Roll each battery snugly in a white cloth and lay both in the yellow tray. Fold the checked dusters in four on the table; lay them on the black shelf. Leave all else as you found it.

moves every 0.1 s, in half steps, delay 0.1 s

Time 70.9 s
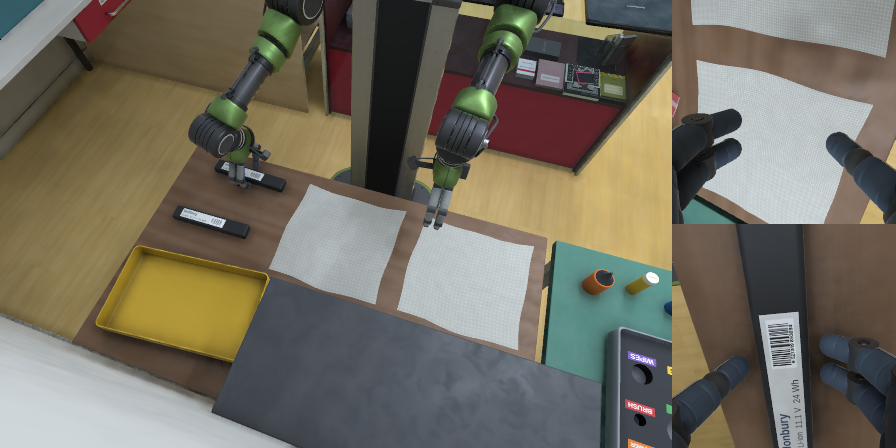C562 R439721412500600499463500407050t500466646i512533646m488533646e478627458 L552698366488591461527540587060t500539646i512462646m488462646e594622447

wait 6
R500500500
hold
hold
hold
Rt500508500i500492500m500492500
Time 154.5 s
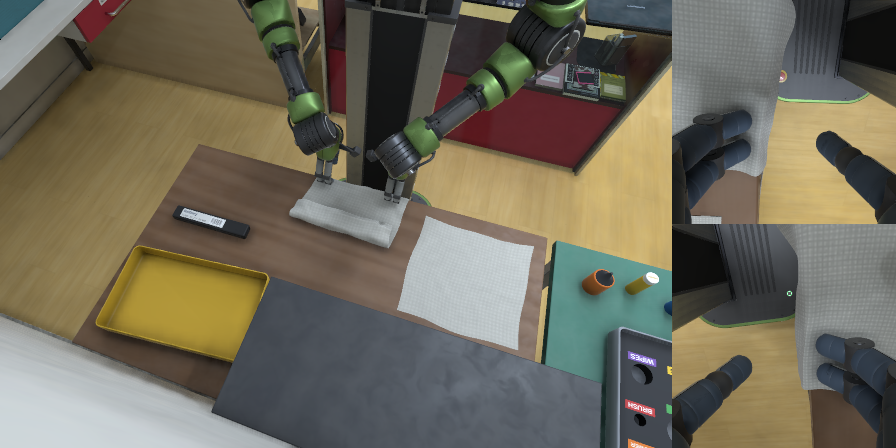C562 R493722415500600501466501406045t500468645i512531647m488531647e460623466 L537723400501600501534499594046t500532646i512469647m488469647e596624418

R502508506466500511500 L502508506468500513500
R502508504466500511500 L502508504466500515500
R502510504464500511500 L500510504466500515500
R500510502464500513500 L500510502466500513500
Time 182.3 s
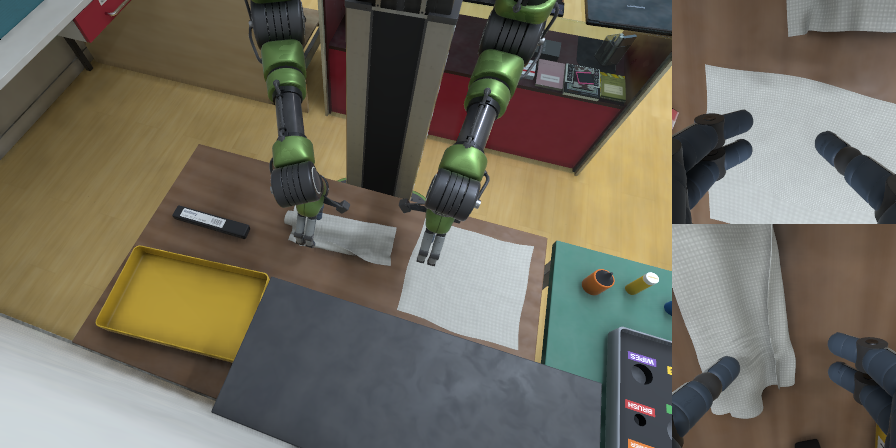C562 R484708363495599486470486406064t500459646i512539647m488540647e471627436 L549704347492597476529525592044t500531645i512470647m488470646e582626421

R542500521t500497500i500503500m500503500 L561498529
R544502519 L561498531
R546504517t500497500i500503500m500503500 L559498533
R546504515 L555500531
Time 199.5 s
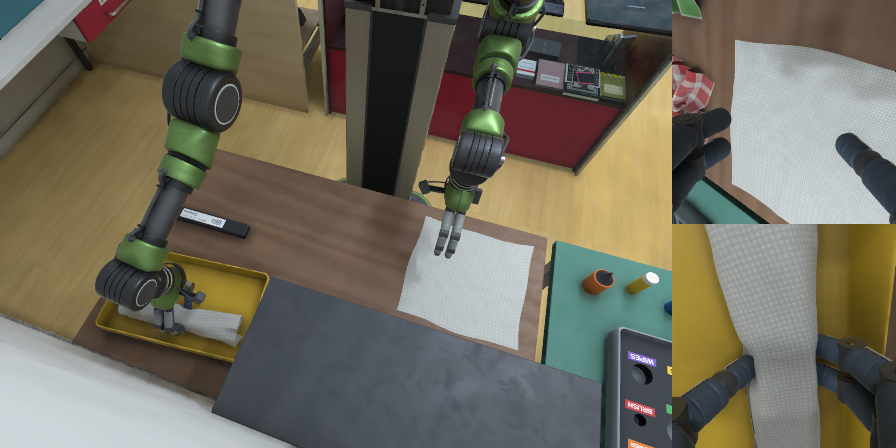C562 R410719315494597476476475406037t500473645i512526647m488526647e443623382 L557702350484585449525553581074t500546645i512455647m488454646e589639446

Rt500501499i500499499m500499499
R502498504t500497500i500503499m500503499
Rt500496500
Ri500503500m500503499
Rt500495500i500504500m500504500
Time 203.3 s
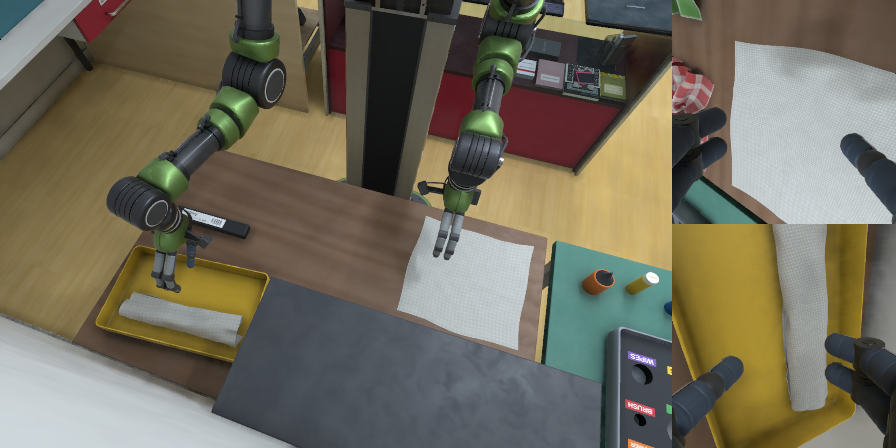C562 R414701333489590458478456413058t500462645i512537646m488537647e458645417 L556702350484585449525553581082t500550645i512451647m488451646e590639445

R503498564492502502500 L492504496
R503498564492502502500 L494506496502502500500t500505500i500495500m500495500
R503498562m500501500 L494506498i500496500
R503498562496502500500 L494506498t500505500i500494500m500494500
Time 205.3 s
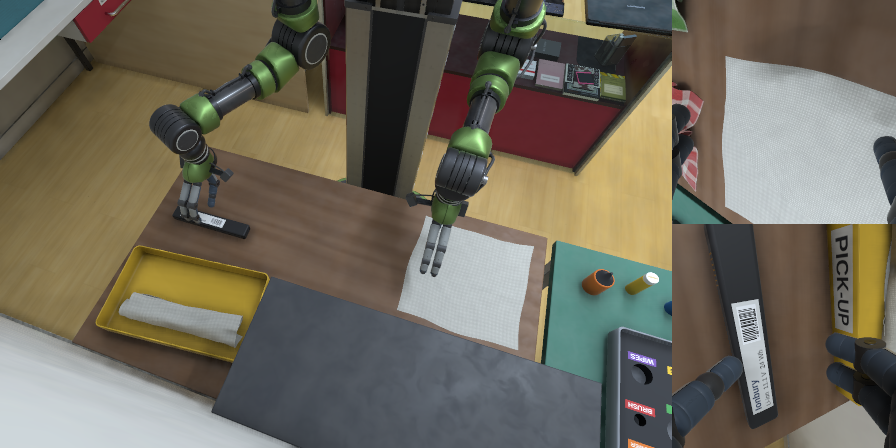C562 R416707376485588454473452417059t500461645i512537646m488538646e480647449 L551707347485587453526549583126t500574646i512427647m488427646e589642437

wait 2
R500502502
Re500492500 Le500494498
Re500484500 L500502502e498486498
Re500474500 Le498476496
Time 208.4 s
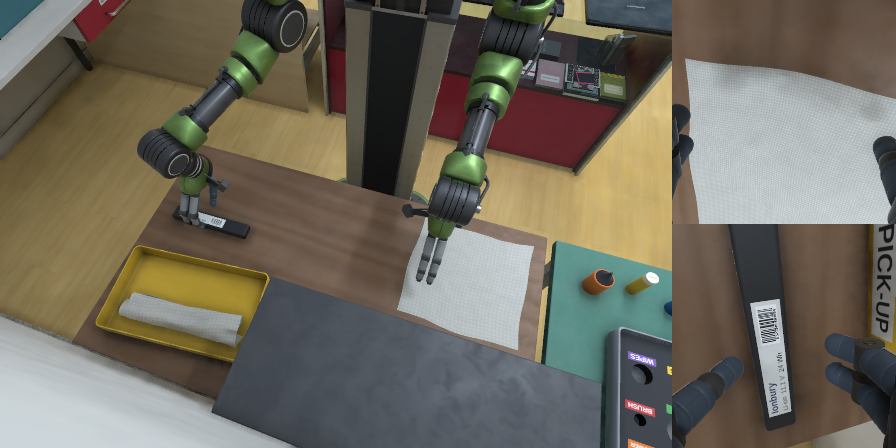C562 R416711377492597477469476408058t500462645i512537646m488537647e469627438 L550711347492597477531524592126t500574646i512427647m488427646e581626420

R502524502528500492500t500502500 L498526500528504490500
R500528500526500492500t500505500i500496500m500496500 L498530500526504490500
R500532500524500492500t500501500i500498500m500498500 L498534500524504492500
R500532500518500494500t500504500i500498500m500498500 L498534500518504494500
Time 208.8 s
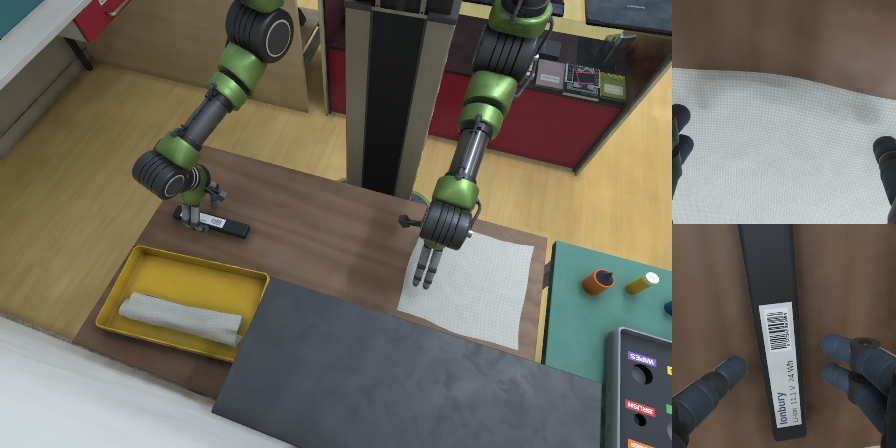C562 R417716377497600492468491406051t500466645i512534646m488534647e462626429 L550716347498600492533508594126t500574646i512427647m488427646e577627410

R502530502514500496500t500499500i500500501m500499500 L500530502514502496500
R502524502i500500501m500499500 L500524502
R502518502504500498500i500501500m500501500 L500518502
L502512502502500500500
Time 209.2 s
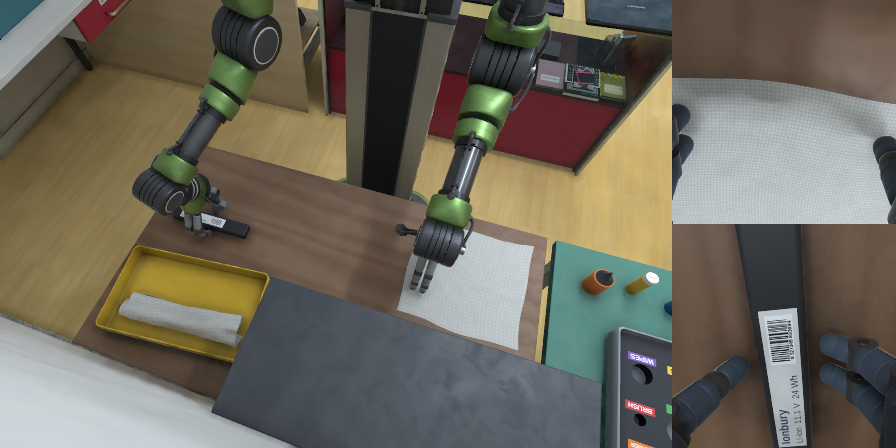C562 R417721377499600499468499405050t500466645i512533647m488533647e457625422 L550721347500600500535500594126t500574646i512427647m488427646e574627403

Ri500500499
hold
hold
hold
Rt500508500i500492500m500492500 L500498502
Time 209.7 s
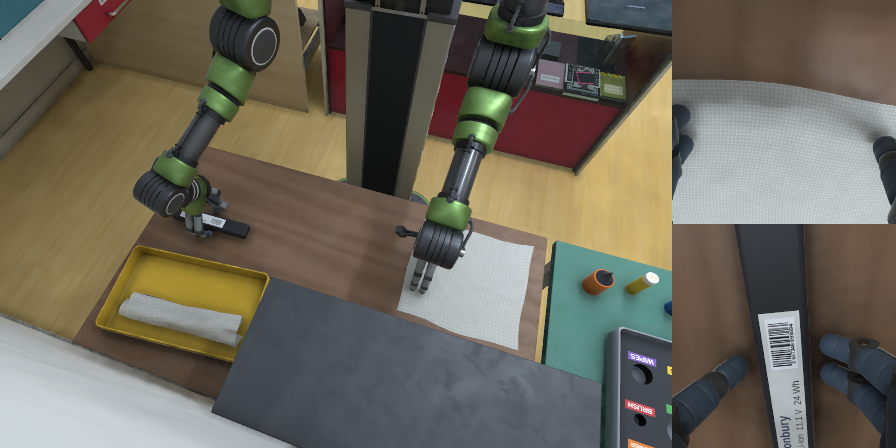C562 R417722377500600500468500405051t500466645i512533646m488534647e456624421 L550722347500600501535499594126t500574646i512427647m488427646e573627401

Rt500512500i500489500m500488500
Rt500512500i500489500m500488500
Rt500504500i500497500m500496500
Rt500504498i500498499m500497499
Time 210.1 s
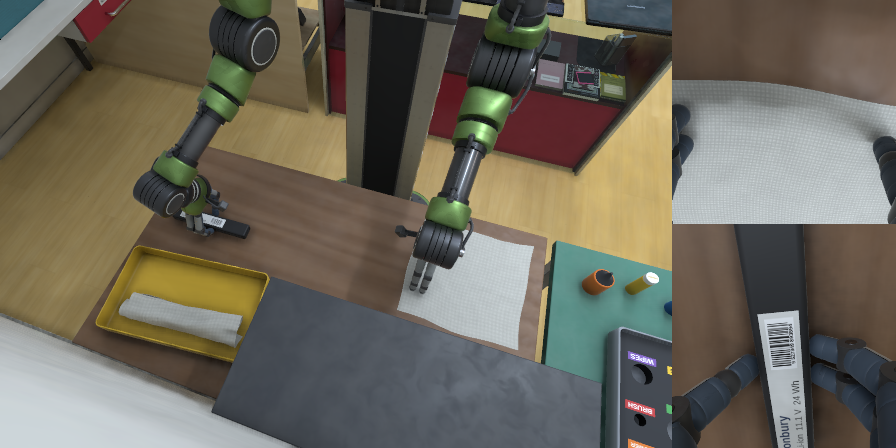C562 R417722377500600500468500405034t500474646i512525647m488525647e456624421 L550722347500600501535499594126t500574646i512427647m488427646e573627401

Rt500510496i500493498m500493497
Rt500516494i500488497m500488496
hold
Rt500515495i500488496m500487496
Ri500488497
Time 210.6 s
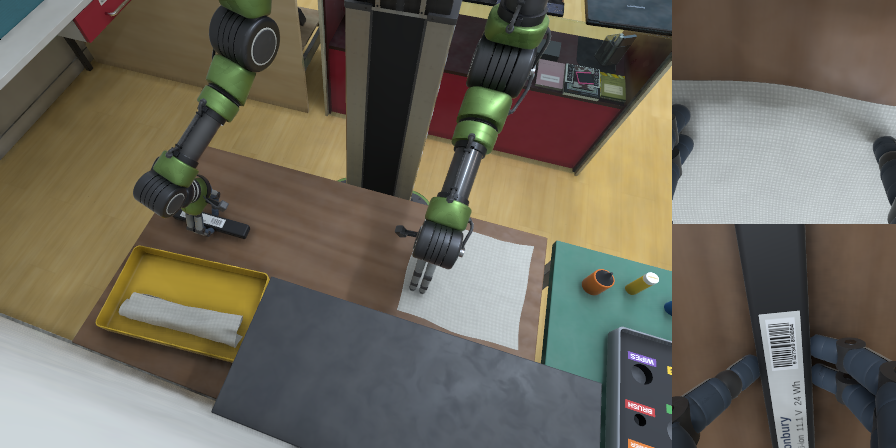C562 R417722377500600500468500405032t500476644i512525646m488525646e456624421 L550722347500600501535499594126t500574646i512427647m488427646e573627401

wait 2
L502502502
L502508502
L502512500
L502510500
L496508502
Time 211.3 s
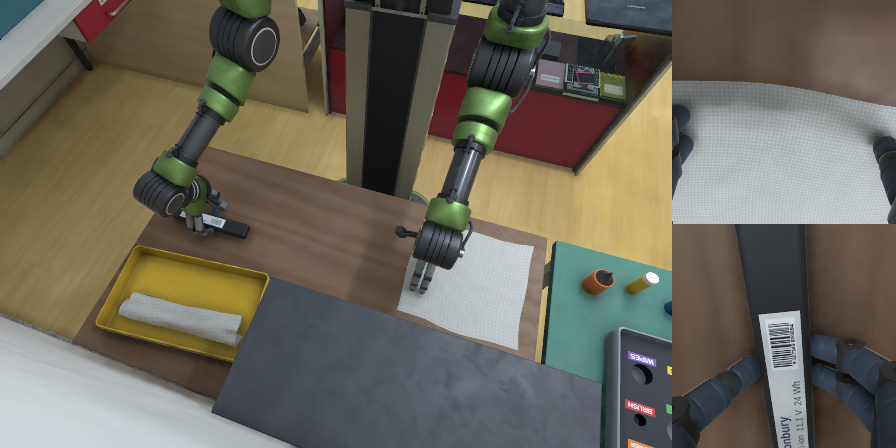C562 R417722377500600500468500405032t500476644i512525646m488525646e456624421 L550723347500600501535499594126t500574646i512427647m488427646e573627401

L490506506
L474504514
L456502521
L444502527
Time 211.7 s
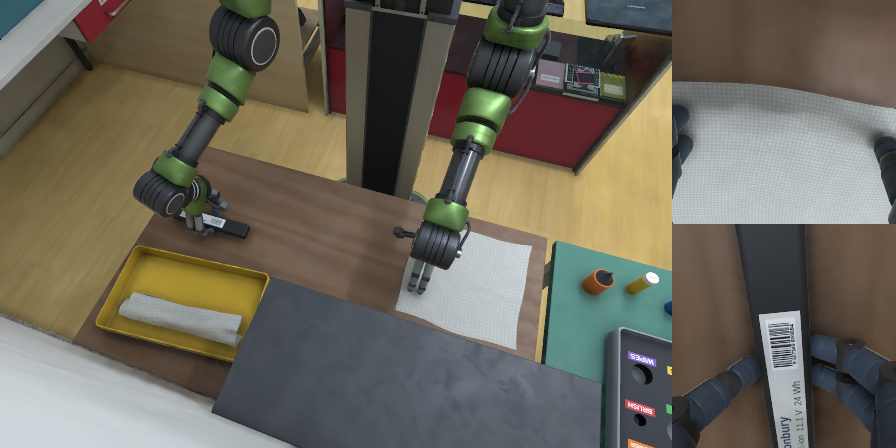C562 R417722377500600500468500405032t500476644i512525646m488525646e456624421 L548723347500600500535500594126t500575645i512426646m488427646e573627401

L439502529
L441502531
L443502531i500501500
L445502529
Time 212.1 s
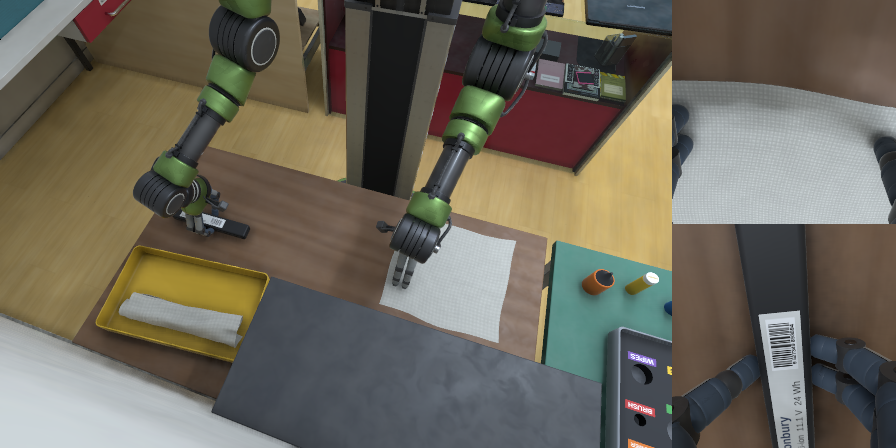C562 R417722377500600500468500405032t500476644i512525646m488525646e456624421 L539723351500600500535500594126t500574645i512426646m488427646e572627400

L447502529m500500501
L447502531
L447502531i500502501
L447502533
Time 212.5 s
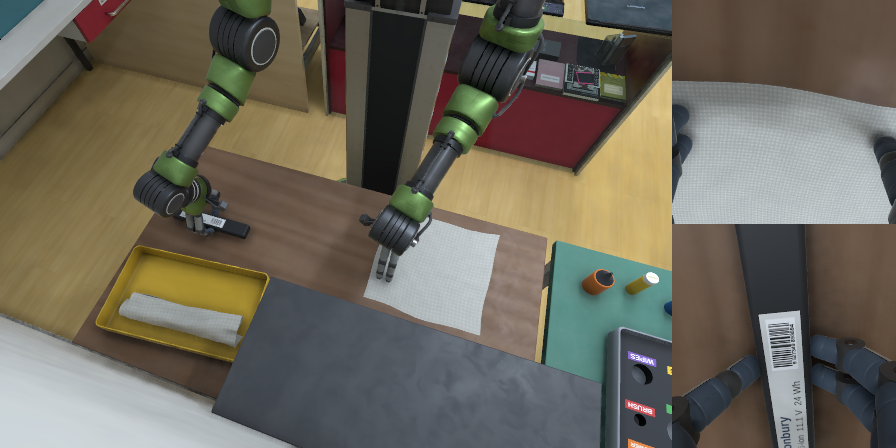C562 R417722377500600500468500405032t500476644i512525646m488525646e456624421 L530723356500600500535500594126t500574645i512427646m488426647e570627400

L449502533
L449502533
L449502535m500502500
L449502535
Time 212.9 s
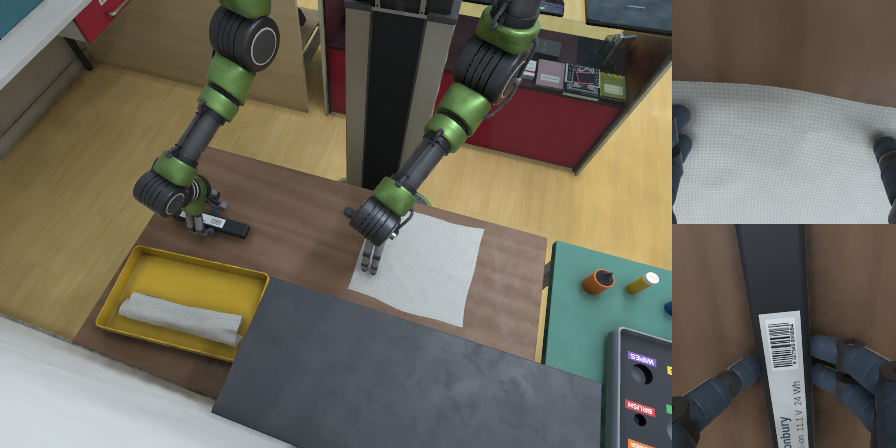C562 R417722377500600500468500405032t500476644i512525646m488525646e456624421 L521723361500600500534500594126t500574645i512427647m488426647e568627399

L449502535
L449502533
L449502535t500499501
L449502535
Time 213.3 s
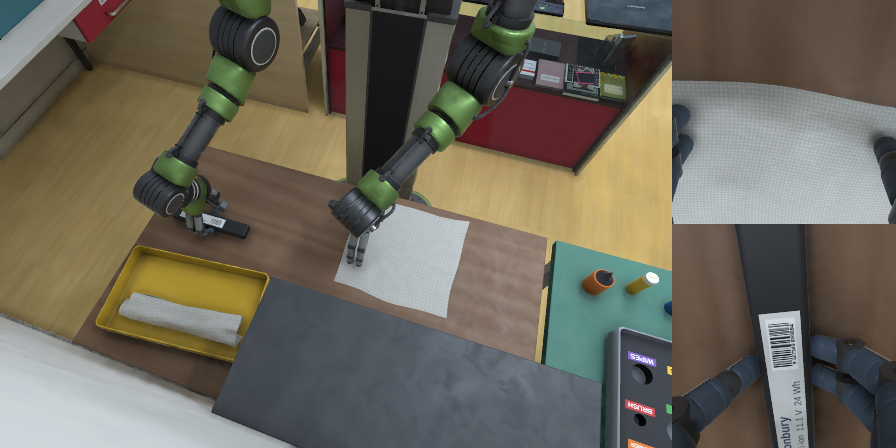C562 R417722377500600500468500405032t500476644i512525646m488525646e456624421 L513723366500600500535500594126t500574645i512427647m488427646e565626398

Rt500514496i500487496 L451502535
L451502535
L451502535i500501500
L451502535
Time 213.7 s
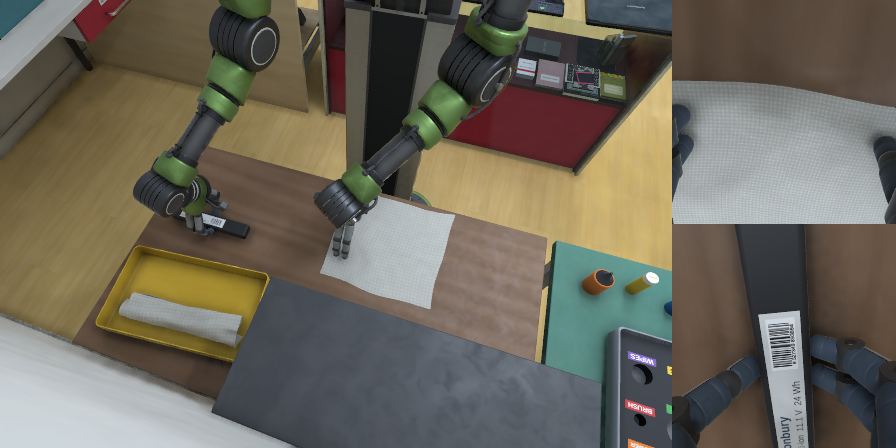C562 R417722377500600500468500405032t500476645i512525646m488525646e456624421 L504723371500600500535500594126t500574646i512427647m488427647e561625397

L451502535
L451502535
L451502535t500499500
L451502537
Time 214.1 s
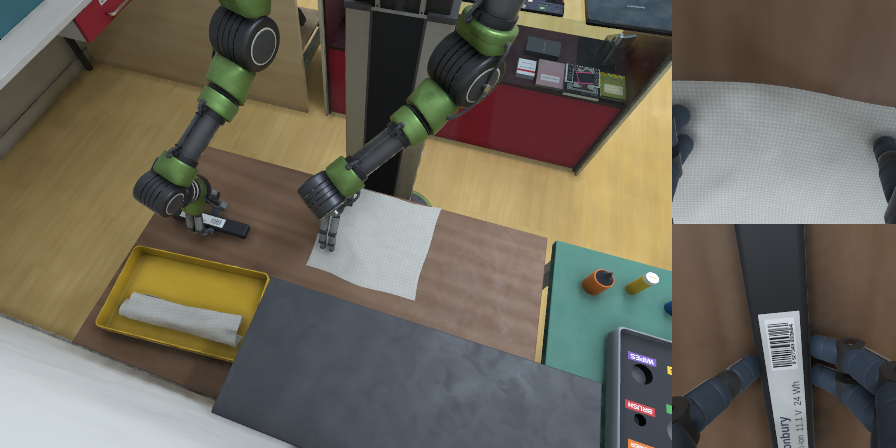C562 R417722377500600500468500405032t500476645i512524646m488525646e456624421 L496723376500600500535499594126t500574646i512427646m488427646e555624396

L451502537i500500501
L451502537t500499500
L453502537
L455502537
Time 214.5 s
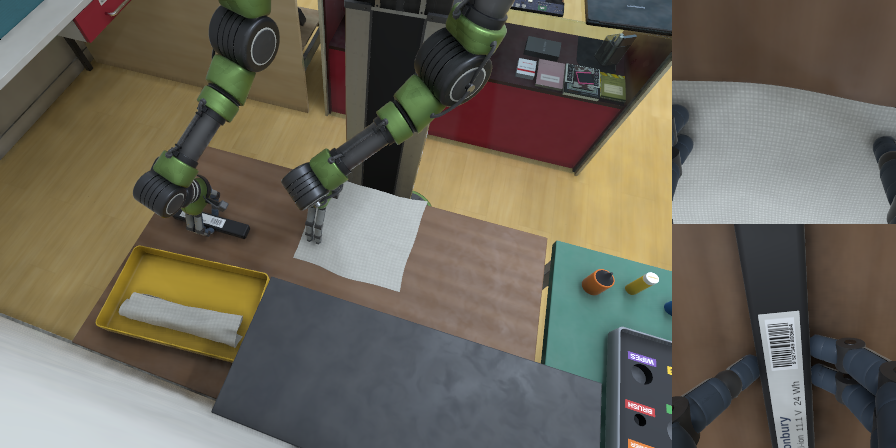C562 R417722377500600500468500405032t500476645i512524646m488525646e456624421 L488723381500600500535500594126t500574646i512426646m488427646e549623395

L461502535i500502501m500501501
L465502529
L474502524i500503501m500501501
L482502516
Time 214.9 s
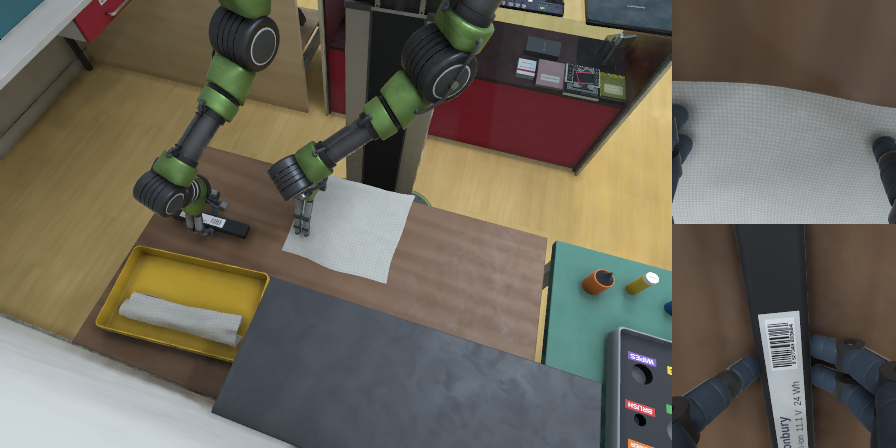C562 R417722377500600500468500405032t500476645i512524646m488525646e456624421 L481723387500600500535500594126t500574646i512426647m488426647e543620395

hold
hold
Lt500501500
Lm500502501
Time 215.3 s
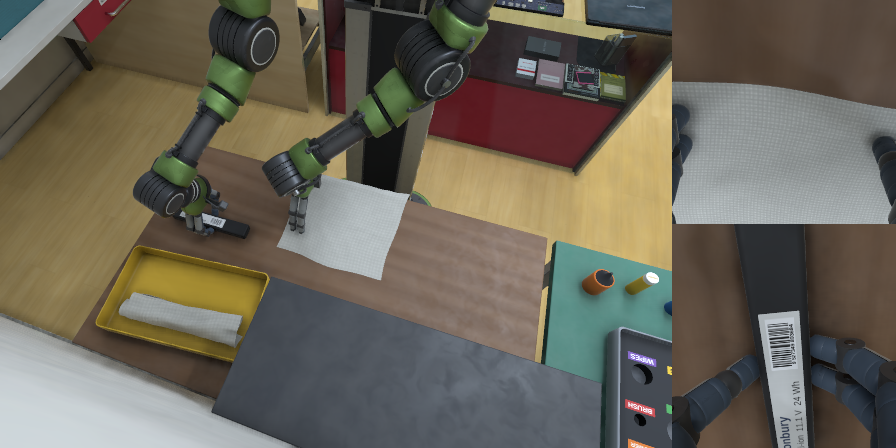C562 R417722377500600500468500405032t500476645i512524646m488525646e456624421 L478723388500600500534500594126t500574646i512427647m488426647e540620395

Li500503500
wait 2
Li500501500m500502500
L504500502t500499500i500501500m500501500
R502492500 L504492502500500500500t500496501i500504501m500503501
R502484502 L506482502498500500500t500491503i500507502m500506502
R504476502 L510466502496500502500t500485504i500512503m500512503
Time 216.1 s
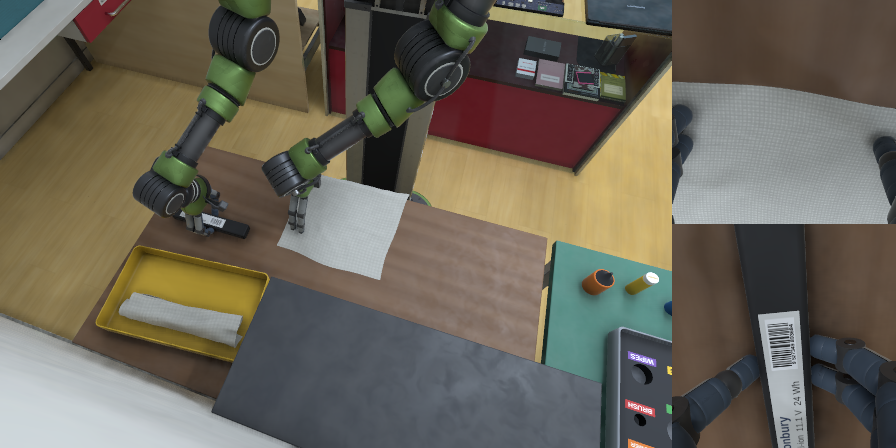C562 R416722377500600500468500405032t500476645i512524646m488525646e456624421 L478723388500600500534500594126t500573646i512429647m488427647e541620395

R506468502498500502500 L516454500492500502500t500485504i500511503m500512503
R508468502 L526452500490500504500t500504497i500499498m500498498
R512470504 L534458497490500504500t500506496i500498497m500497497
R516476506498500500500 L548468495490500504500t500506496m500497497
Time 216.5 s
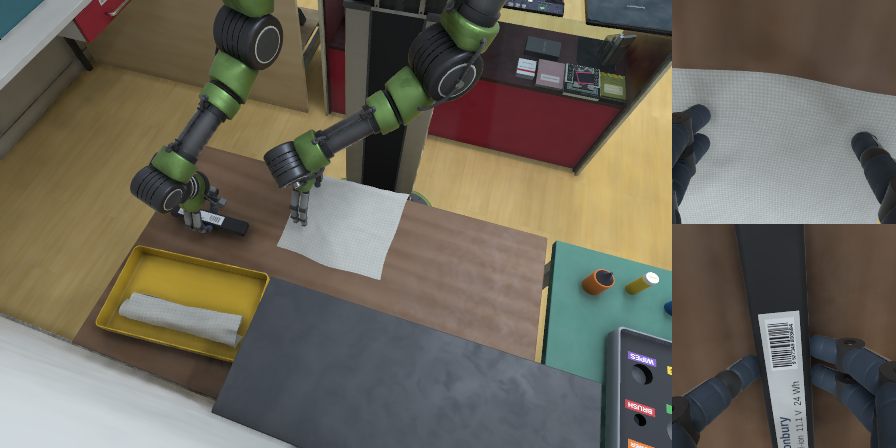C562 R417718377500600499468499405032t500476645i512524646m488525646e459625424 L480717388499600497534503594104t500560649i512440649m488438650e549623398

R520480508498500500500 L560474493492500502500t500499499i500502499m500501499
R524484510 L574480491492500502500t500496500i500503500m500504500
R530486509498500502500 L586482490492500502500t500496500i500505500m500504500
R536488511 L596484490490500504500t500496500i500505500m500504500
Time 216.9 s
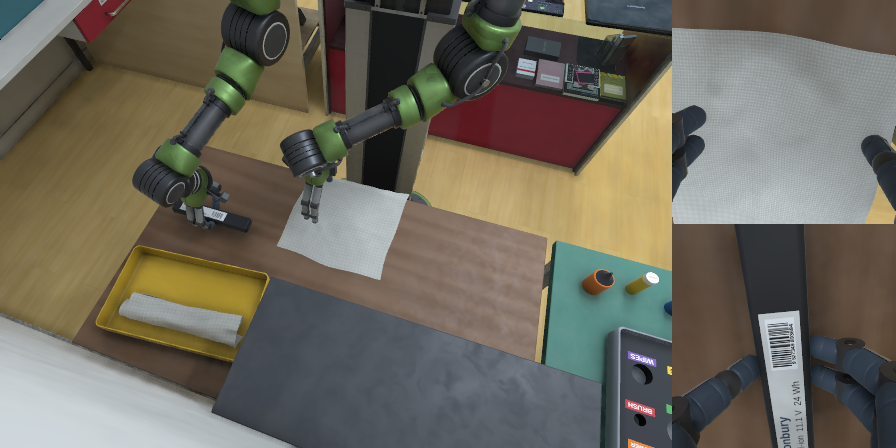C562 R419715378500600498468498405032t500476645i512524646m488525646e461626427 L488712387497600492534508594110t500565646i512439647m488436647e561626402

R540490513498502500500 L604486490490500504500t500496500i500505500m500507500
R544490513 L606490490t500496500i500505500m500504500
R546492513 L606492488492500502500t500492500i500505500m500507500
R548494513 L600494490t500496500i500505500m500504500
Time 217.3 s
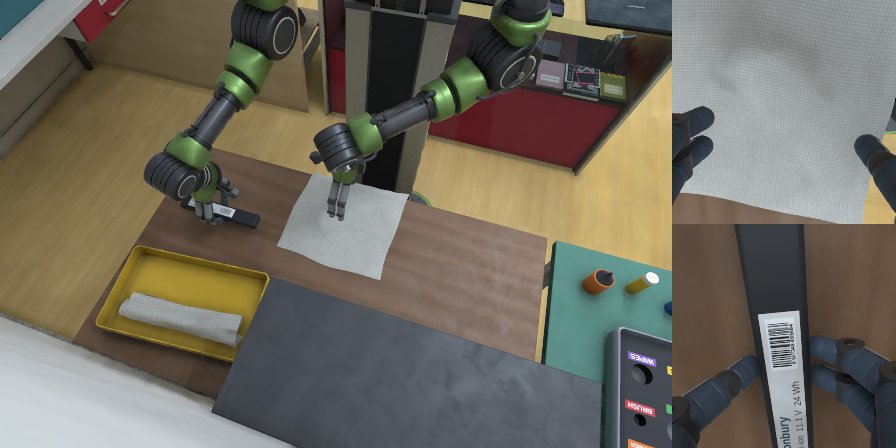C562 R425713380499600497467497405032t500476645i512524646m488525646e465627432 L504710385495599487534514593099t500560646i512444646m488442647e577627408

R548496513 L596496490494500500500t500493500i500505500m500508500
R554498513 L592498492t500496500i500505500m500504500
R560498511 L590500492496500500500i500505500m500504500
R572498511500502500500 L588500494496500500500t500496500i500505500m500504500
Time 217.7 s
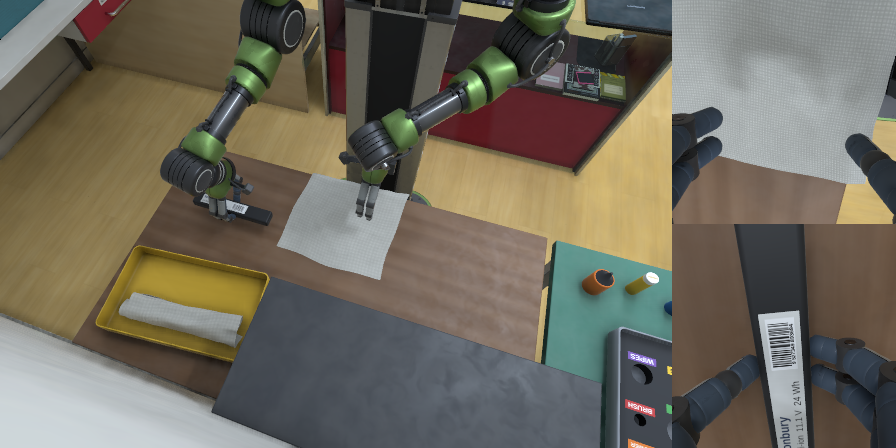C562 R433712381499600497467497406032t500476645i512524646m488525646e469627437 L520709383494599485534516593086t500552646i512450646m488449647e590626415

R580498511 L588500494496500502500t500496500i500505500m500504500
R588498510 L588502494496498502500t500496500i500505500m500505500
R592498510 L586502494496498500500t500496500i500505500m500505500
R598500510502502498500 L582502497496500500500t500496500i500505500m500505500
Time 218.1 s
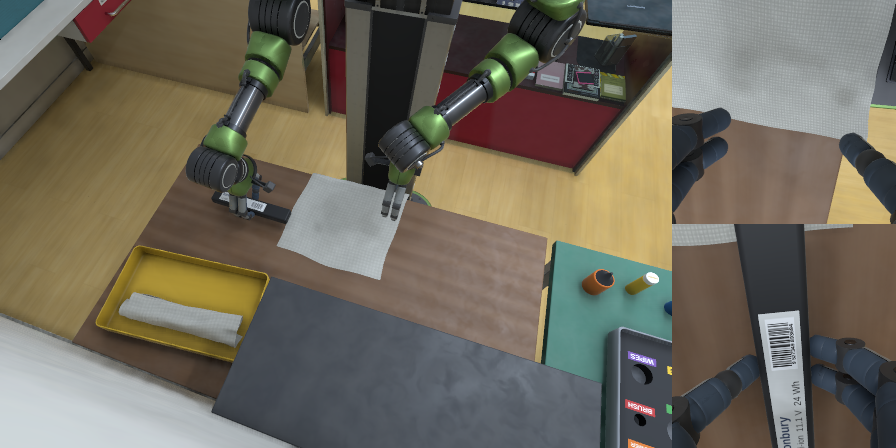C562 R446712383499600497466497406032t500476645i512524646m488525646e472627443 L535709381493598483534518592077t500548646i512455646m488453647e598623423

R600500508 L576502497t500492500i500505500m500505500
R600500506 L570504499t500496500i500505500m500505500
R600500504 L560504499t500495500i500505500m500505500
R598500506 L550504499t500495500i500504500m500505500
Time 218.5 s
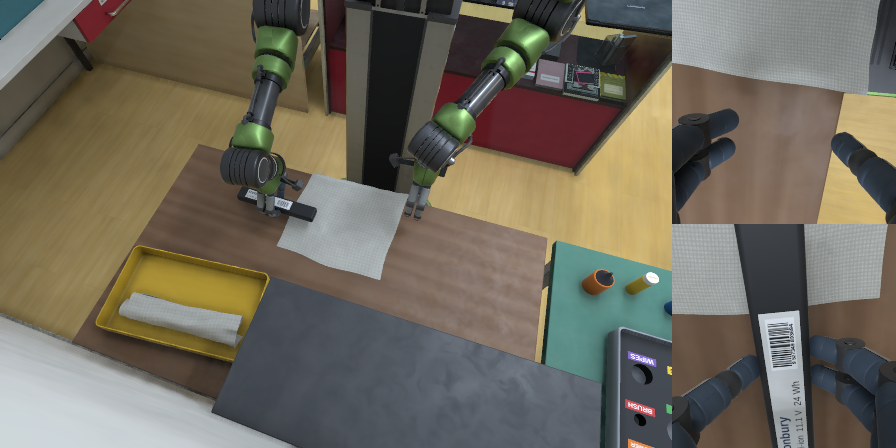C562 R462713384499600498466498406032t500476645i512524646m488525646e472627448 L547710380493598482534520592065t500542646i512461646m488458647e600620433

R598502506502502498500 L542504501i500504500m500505500
R598502504 L534504501t500495500m500505500
R600502502 L530504503t500496499i500504500
R602504502 L526504504t500488498i500509499m500509499
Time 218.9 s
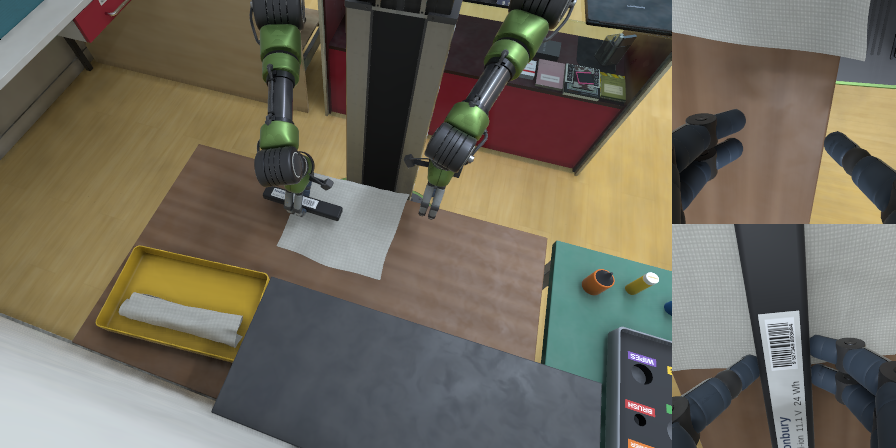C562 R478713385499600499465499406032t500476645i512524646m488525646e470627449 L555710380493598482534520592055t500537646i512465646m488464647e598619439

R600506502 L524504504t500498500i500501500m500501500
R594508502502502496500 L520502502t500494499i500504499m500505499
R586510500 L516502502t500494499i500505499m500506499
R570514499 L510502502t500495499i500504500m500505499
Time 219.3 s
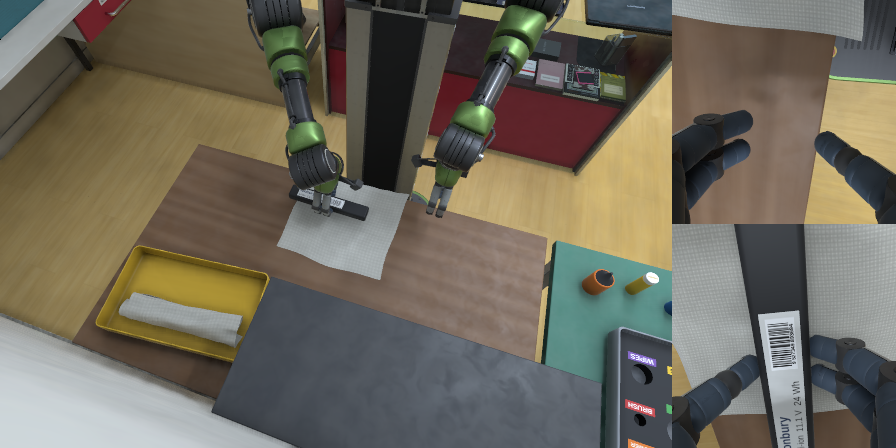C562 R494714385499600500465499406032t500476645i512524646m488524646e469627447 L559711381493598481534520592044t500531645i512470646m488469646e597618443

R552518499 L506502502t500500501i500500501m500501500
R534524499 Lt500505501i500496501m500497501
R520526500 Lt500505501
R510520502
